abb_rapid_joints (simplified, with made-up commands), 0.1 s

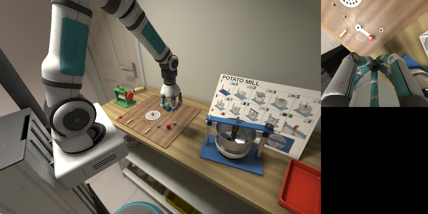R joints -8 19 123 1 38 87, 489 62 1199, 0 1 -100, 19 -98 -1, 23, tips 0 -20 145, 19 -6 146, 11 16 146, -12 16 146, -18 -6 145. Torso joints 956. Base. Camera 96 -456 1650, 44 70 -56, 81 -58 -10
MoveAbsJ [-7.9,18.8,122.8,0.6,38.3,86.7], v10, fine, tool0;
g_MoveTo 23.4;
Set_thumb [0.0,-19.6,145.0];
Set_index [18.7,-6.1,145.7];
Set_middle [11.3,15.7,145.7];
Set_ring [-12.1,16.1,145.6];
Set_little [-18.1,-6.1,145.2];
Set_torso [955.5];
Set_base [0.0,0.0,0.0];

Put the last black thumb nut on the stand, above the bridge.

MoveAbsJ [-2.0,18.0,119.6,0.5,42.5,75.4], v400, fine, tool0;
g_MoveTo 8.7;
Set_thumb [0.0,-9.8,139.5];
Set_index [3.9,0.7,136.9];
Set_middle [2.3,2.8,137.7];
Set_ring [-2.3,3.3,136.8];
Set_little [-3.3,-2.4,137.6];
